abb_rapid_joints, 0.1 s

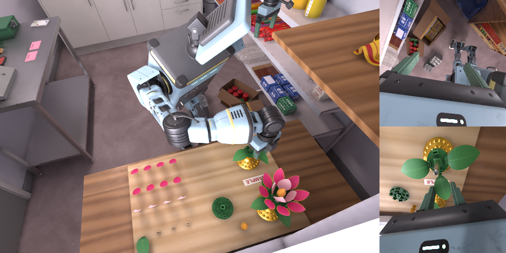R joints 133 17 -96 74 -80 91 -114, 590 -86 144, 7 -1 -100, 16 99 0, 37. L joints 64 130 10 124 148 -107 33, 213 362 341, 0 0 -100, 0 -100 0, 110. Torso joints 394. Base. Camera 737 -523 890, -49 34 -81, 65 76 -7
T_ROB_R: MoveAbsJ [133.1,17.4,-95.8,74.2,-79.5,91.2,-114.4], vmax, fine, tool0;
T_ROB_R: g_MoveTo 37.2;
T_ROB_L: MoveAbsJ [63.8,129.6,10.1,123.8,147.8,-106.5,33.0], vmax, fine, tool0;
T_ROB_L: g_MoveTo 110.0;
Set_torso [394.1];
Set_base [0.0,0.0,0.0];

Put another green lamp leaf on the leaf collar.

T_ROB_R: MoveAbsJ [132.8,17.4,-95.7,74.1,-79.5,90.9,-114.9], vmax, fine, tool0;
T_ROB_R: g_MoveTo 35.1;
T_ROB_L: MoveAbsJ [63.8,129.5,10.0,123.8,147.8,-106.5,33.0], vmax, fine, tool0;
